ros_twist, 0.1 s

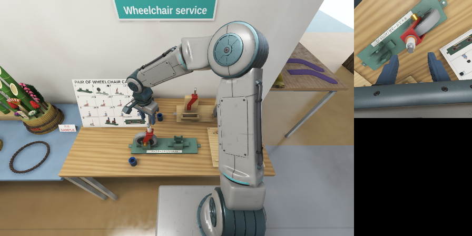R 450 286 232, 0 0 -100, 52 86 0, 49. Base. Head 0 51. Camera -1 150 799, 63 0 -78, 0 -100 0

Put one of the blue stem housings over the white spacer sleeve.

twist: {linear: {x: 0.253, y: -0.037, z: -0.095}, angular: {x: 0.01, y: 0.02, z: -0.26}}
gripper: {position: 0.059}
cmd_vel: {linear: {x: 0.000, y: 0.000}, angular: {z: 0.00}}
head: {pan: 0.00, tilt: 0.00}
